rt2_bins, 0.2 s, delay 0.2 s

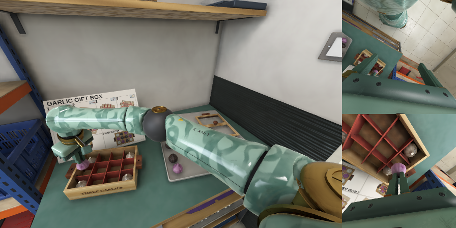R 652 -7 113, 19 10 -98, -49 87 0, 7. L 311 155 417, 0 0 -100, 0 100 0, 110. Base. Head -40 32. Camera 160 -58 534, 65 -55 -53, -65 -76 0

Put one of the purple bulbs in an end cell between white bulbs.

0 129 128 111 129 128 128 254 128 128 128 128 128 128 0 128 128 128 128 128
